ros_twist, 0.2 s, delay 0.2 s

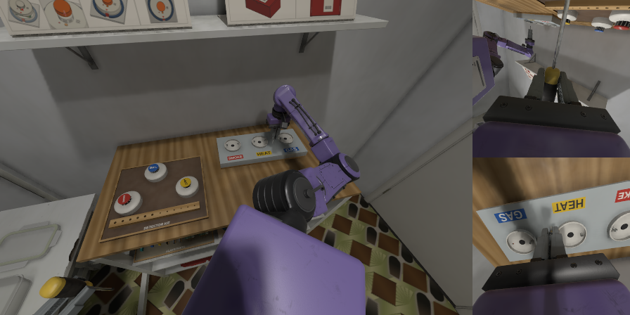R 193 -677 127, 1 1 -100, 78 63 1, 8. L 396 81 194, 0 -100 -6, 100 0 0, 28. Base. Head -62 49. Camera 86 -69 646, 30 -58 -76, -89 -46 0

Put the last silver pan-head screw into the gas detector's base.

right_twist: {linear: {x: -0.107, y: -0.183, z: -0.013}, angular: {x: -0.01, y: 0.00, z: -0.04}}
right_gripper: {position: 0.000}
left_twist: {linear: {x: 0.000, y: 0.000, z: 0.000}, angular: {x: 0.00, y: 0.00, z: 0.00}}
left_gripper: {position: 0.000}
cmd_vel: {linear: {x: 0.000, y: 0.000}, angular: {z: 0.00}}
head: {pan: 0.00, tilt: 0.00}
